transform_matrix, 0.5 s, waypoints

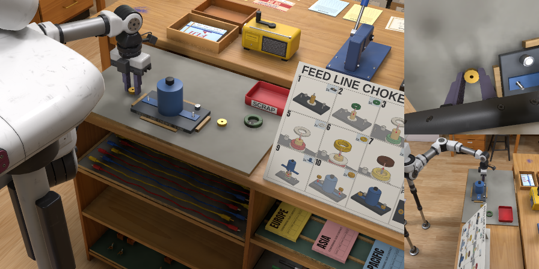R 751 253 29, 1 0 -100, 10 -99 0, 26. Base. Camera -223 -704 929, 64 46 -62, 59 -80 2
matrix: 0.995 0.103 0.005 0.751 0.103 -0.995 0.000 0.253 0.005 0.000 -1.000 0.029; gripper: 0.026
base: 0.000 0.000 0.000

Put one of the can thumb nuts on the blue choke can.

matrix: 0.949 0.314 0.005 0.745 0.314 -0.949 0.002 0.232 0.005 0.000 -1.000 0.070; gripper: 0.012
